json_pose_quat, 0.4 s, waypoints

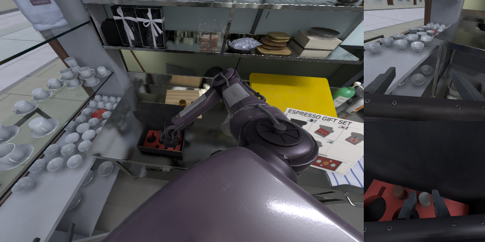R 484 -272 911, 61 -35 -71, -50 -87 0, 30. L 407 373 909, 90 -33 -29, -35 -94 -4, 110. Base. Head -42 52. Camera 110 -49 1577, 46 -41 -79, -67 -74 0
{"right": {"position": [0.484, -0.272, 0.911], "rotation": [0.097, 0.894, -0.237, 0.368], "gripper": 0.030}, "left": {"position": [0.407, 0.373, 0.909], "rotation": [0.092, 0.788, -0.155, 0.589], "gripper": 0.110}, "base": [0.000, 0.000, 0.000], "head": [-0.733, 0.908]}

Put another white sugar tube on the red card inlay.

{"right": {"position": [0.472, -0.256, 1.071], "rotation": [0.044, 0.950, -0.175, 0.255]}, "left": {"rotation": [0.091, 0.787, -0.155, 0.590]}, "head": [-0.731, 0.908]}
